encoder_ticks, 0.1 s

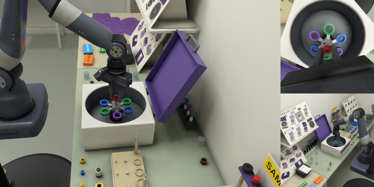R joints 9 29 94 0 58 -62, 470 -61 150, -1 0 -100, -80 60 1, 26. Torso joints 494. Base. Camera 400 -862 792, 16 78 -61, 99 -16 6
2146,2379,3116,2049,2703,1344,26,494,0,0,2048

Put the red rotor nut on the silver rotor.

2144,2384,3117,2050,2698,1346,17,494,0,0,2048
